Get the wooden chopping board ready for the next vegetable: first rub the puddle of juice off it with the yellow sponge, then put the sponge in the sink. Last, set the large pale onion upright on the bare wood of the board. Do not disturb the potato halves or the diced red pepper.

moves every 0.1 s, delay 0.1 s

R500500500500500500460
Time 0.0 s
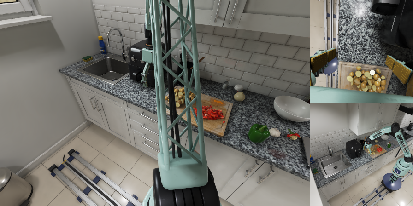C540 R497636472500600500553500585176e506476381

R495496498500500501460
R488490495501500502460
R479482491502500503465
R471476487503500505500
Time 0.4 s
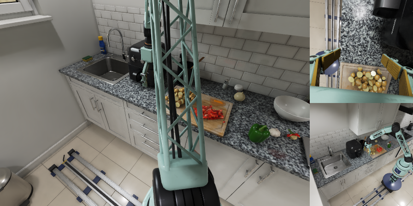C540 R493633470498600501553500585143e505475379

R467474486503500506500
R467474486503500506500
R473478490502500505500
R481484492501500504500
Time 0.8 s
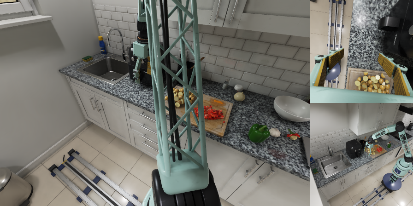C540 R480622465491599506553499585130e502467368

R489491496
R495497499500500502500
hold
hold
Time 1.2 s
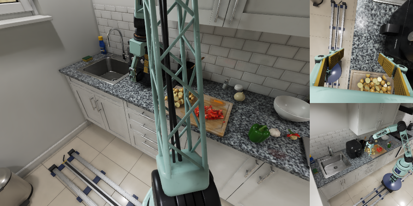C540 R475619463489599508554499584130e501464364

hold
B502500500
B505500500
B511500500
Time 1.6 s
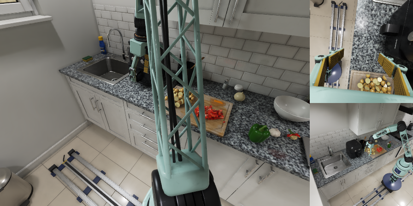C540 R475619463488599508553500585130e501464364

B517500500
B523500500
B528500500
R500500500 B533500500
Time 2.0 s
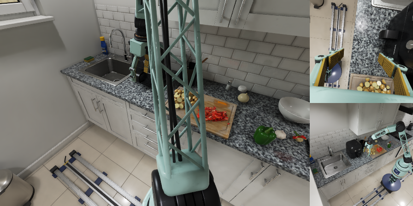C540 R475619463488599508553500585130e502464363

B538500500
B543500499
B547500499
B551500500
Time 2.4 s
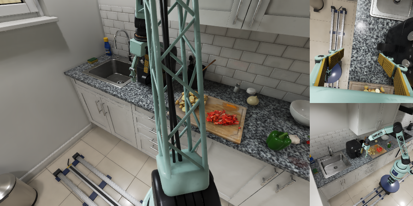C540 R475619463488599508553500585130e503464363

B555500500
B559500500
B562500500
B564500500
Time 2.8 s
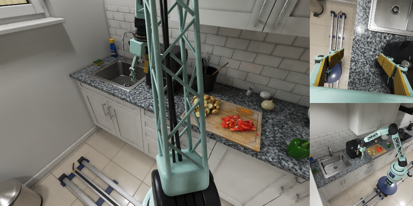C540 R475619463488599508553500585130e504464362

B566500499
B568500499
B569500500
B570500500
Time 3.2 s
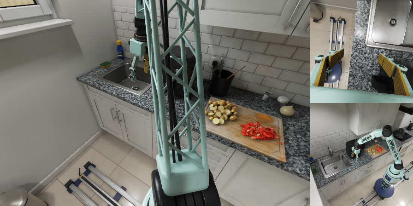C540 R475619463488599508553500585130e504464362

B571500499
B571500499
B570501500
B569501500
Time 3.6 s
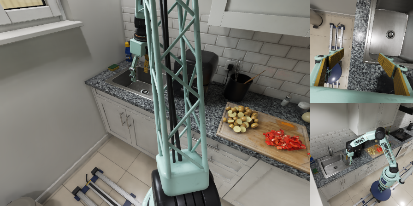C540 R475619463488599507553500585130e504464362

B568500500
B566500500
B564500499
B562500499
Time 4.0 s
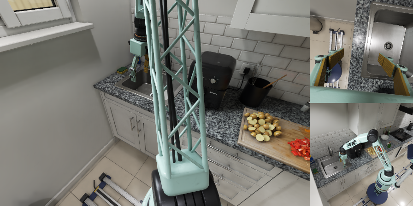C540 R475619463489599507553500585130e504464362

B559501500
B555501500
B551500500
B546500499
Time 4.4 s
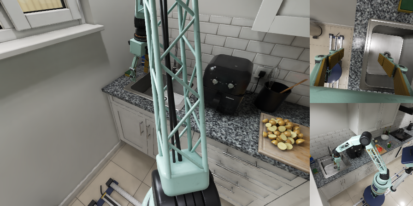C540 R475619463489599508553500585130e503464363

B542500500
B538500500
B533500500
B527500500
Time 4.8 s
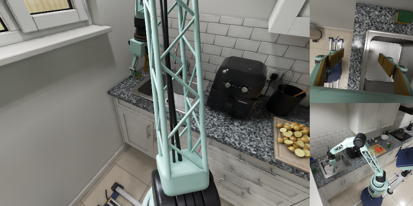C540 R476619463489599507553500585130e503464363

B521500500
B516500500
B511500500
B506500500
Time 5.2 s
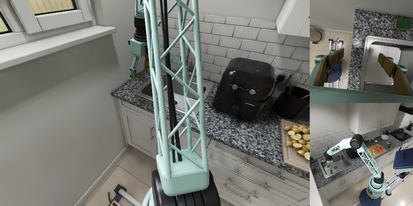C540 R476619463489599507553500585130e502464364

hold
hold
hold
hold
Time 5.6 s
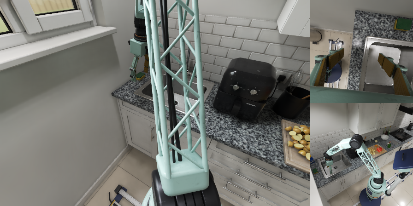C540 R475619463489599507553500585130e501464364

R500503510
R499506522500500501500
R498511535501500501500
R498513542501500502500
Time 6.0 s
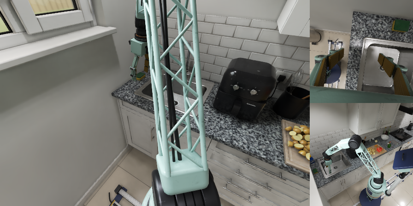C540 R475621469488599507553500585130e501466367

R498513548502500502500
R498514550502500502500
R497514549503500502500
R498514550504500503500
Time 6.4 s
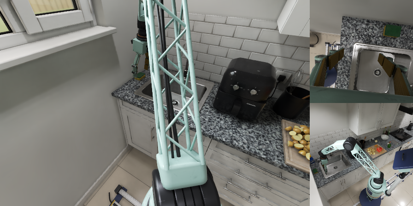C540 R475626490486599507553502585130e501478383

R498514550
R498514550504500503500
R497515550
R498514550504500502500
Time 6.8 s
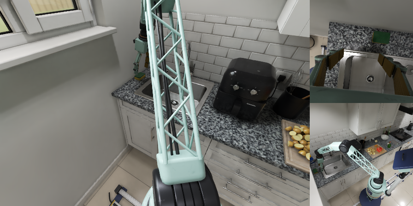C540 R474632511483598509553502585130e501492398

R497514550504500503500
R498514550504501503500
R498514548504501503500
R497513544
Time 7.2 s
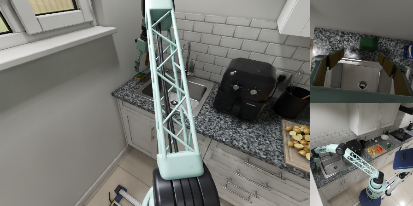C540 R473638532480598510553502585130e501510412

R498510534504500502500
R499507523
R499502512
hold
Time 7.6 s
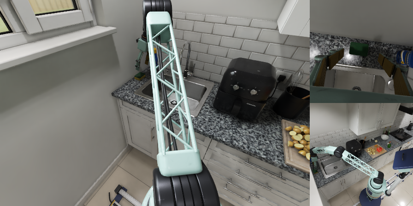C540 R473641544479597511552502585130e502526422

hold
hold
R496511499501500500492
R492522498
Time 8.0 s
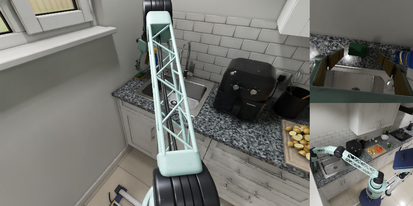C540 R473642545478597513553500585130e502526421

R489533497
R488535497
R489532499
R492527501
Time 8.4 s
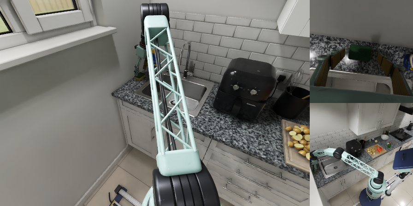C540 R468655544478597513552500585122e499530423

R495520502
R496514502
R498508500
R499504500
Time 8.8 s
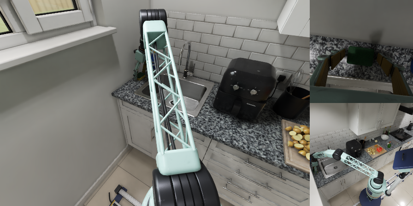C540 R466663545478597513552500585122e497535426

R500500500
R500499500500500500460
R500500500500500500460
R500500500500500500460
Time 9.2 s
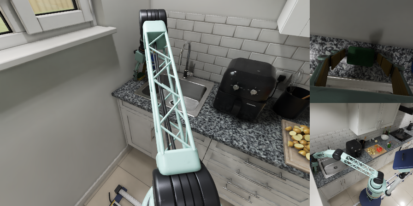C540 R466664544478597513552500585117e497536426

R500500500500500500468
R500500500
hold
hold
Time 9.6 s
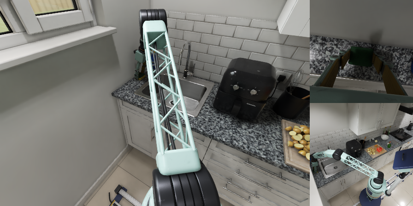C540 R466664545478597513552500585080e497535426

hold
R503490499
R506477496
R510463489500502500500
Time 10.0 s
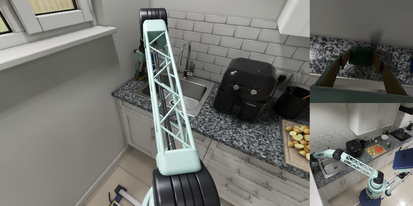C540 R466661544478597513552500585079e498534425

R512458482500504500500
R515464469500508500500
R517474459499511500500
R517484452499513500500
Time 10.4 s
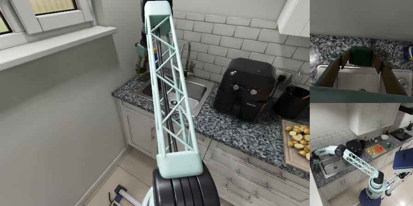C540 R472646534479596517560499580079e501516416

R517489450498515499500
R516491448498515499500
R516491448497515499500
R516492448497514499500
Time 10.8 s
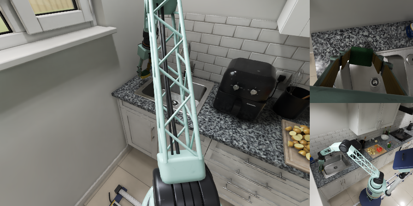C540 R479641512482596522576499565079e503494400

R515491449497514499500
R515491449497515499500
R515492449496515499500
R516492449497515499500
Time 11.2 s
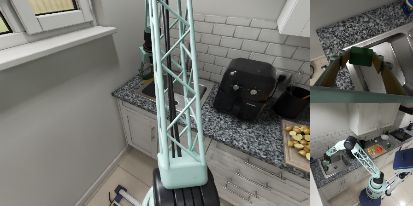C540 R486637490487596526589499546079e505478384

R516492449497515499500
R515492449497514499500
R515493450497514499500
R515493451497515499500
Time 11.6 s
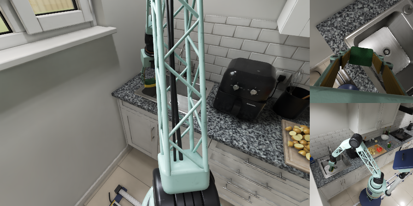C540 R492634468493596528597500525079e507466368

R514492454497514499500
R511495466497510499500
R508497477497507499500
R504499489
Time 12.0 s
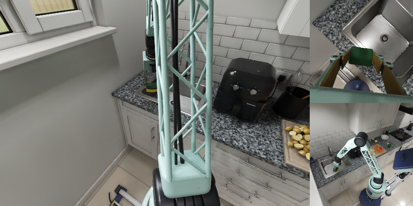C540 R498631451497596528600501508079e508458355

hold
hold
hold
hold
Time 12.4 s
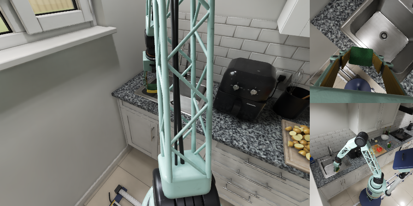C540 R498631449498596526600500506079e508457353

B499500500
B494500500
B484500500
B472500500
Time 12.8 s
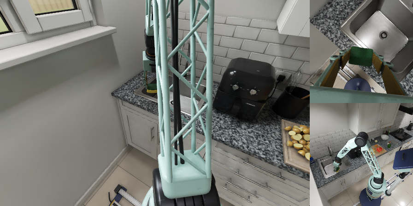C540 R498631449499597526600500506079e507457353

B461500500
B452500500
B445500500
B441499500
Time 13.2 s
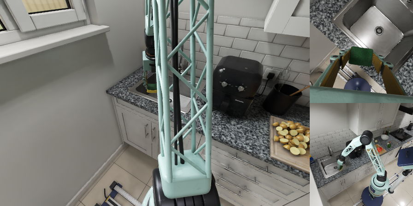C540 R498631449499597526600499506079e505457355

B438499500
B438500499
B440500499
B445500500
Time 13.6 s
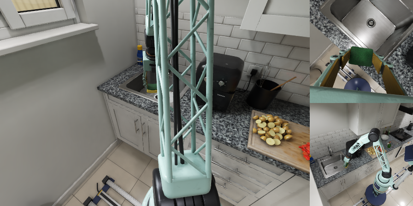C540 R498631449498597526600500506079e507457353

B451500500
B460499500
B470499500
B481500500
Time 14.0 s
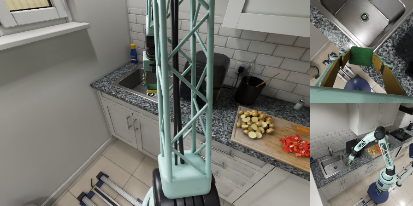C540 R498631449498596526600500506079e506457354

hold
hold
hold
hold
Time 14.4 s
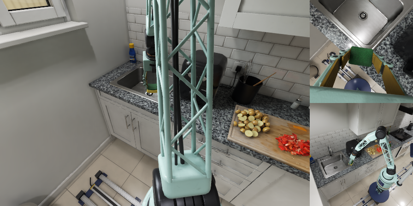C540 R498631449498597526600500506079e508457353

hold
hold
R510500494499501500500
R522500487499503500500
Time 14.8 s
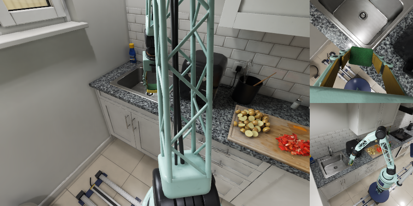C540 R498631448499597526600500506079e508457353

R534499479499504501500
R541499474498505501500
R546500472497506500500
R548501472496506499500
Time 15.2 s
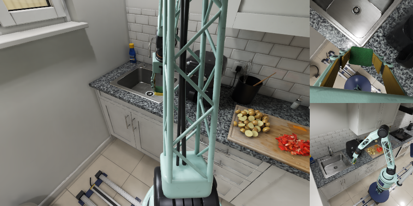C540 R514631439499597524600502500079e514455348

R547500471496506499500
R548501470496506499500
R548501471496506499500
R548501471496507499500
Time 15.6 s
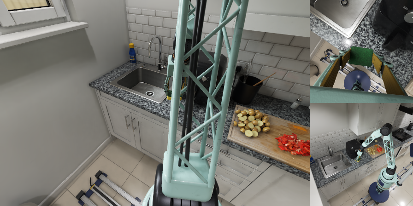C540 R536631425499598520599503490079e526451341

R548500471496507498500
R547500471496506498500
R548500471496506498500
R549501471495506498500
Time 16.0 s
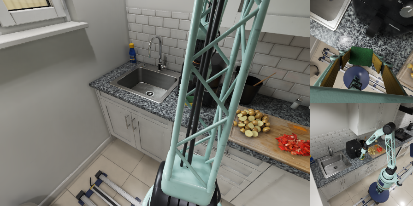C540 R554631414500598517598503482079e533450336

R549501473496506498500
R550501476496506498500
R551501476497506498500
R552501479497506497500
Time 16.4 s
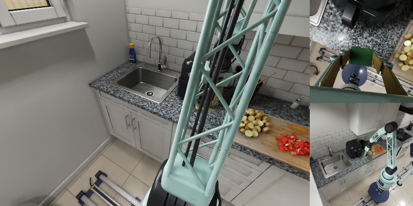C540 R575631403501599514597503474079e542450332

R553501482498506497500
R553501485498506497500
R554502486498505497500
R555502489499505497500
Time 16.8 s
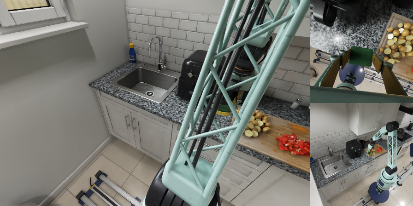C540 R597631395502599513594502466079e553451329

R556502493500505497500
R556502495501505496500
R556503497501505496500
R556502499502504496500
